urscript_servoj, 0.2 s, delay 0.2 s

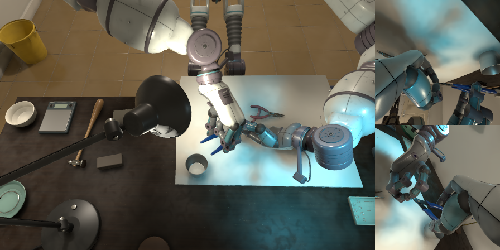R joints 147 36 -117 114 -132 52 -122, 793 -33 123, 31 -17 -94, 79 59 15, 29, tips 21 22 154, 22 90 155, 9 54 85. L joints 107 37 -73 78 133 -92 116, 732 26 105, -43 -90 7, 37 -10 93, 0, tips 24 -48 133, 27 -69 134, 9 -54 85. Torso joints 274. Camera 1100 -86 741, -50 -5 -87, -3 100 -5
servoj([2.5741, 0.6292, -2.0422, 1.9948, -2.3106, 0.9053, -2.1282]) # right
rq_move(192) # right
set_thumb([0.021, 0.022, 0.154]) # right
set_index([0.022, 0.090, 0.155]) # right
set_middle([0.009, 0.054, 0.085]) # right
servoj([1.8602, 0.6409, -1.2691, 1.3566, 2.3295, -1.6140, 2.0208]) # left
rq_move(255) # left
set_thumb([0.024, -0.048, 0.133]) # left
set_index([0.027, -0.069, 0.134]) # left
set_middle([0.009, -0.054, 0.085]) # left
set_torso([0.274])

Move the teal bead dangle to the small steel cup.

rq_move(224) # right
set_thumb([0.023, 0.028, 0.153]) # right
set_index([0.023, 0.084, 0.154]) # right
set_middle([0.009, 0.055, 0.084]) # right
set_thumb([0.024, -0.049, 0.132]) # left
set_index([0.027, -0.068, 0.134]) # left
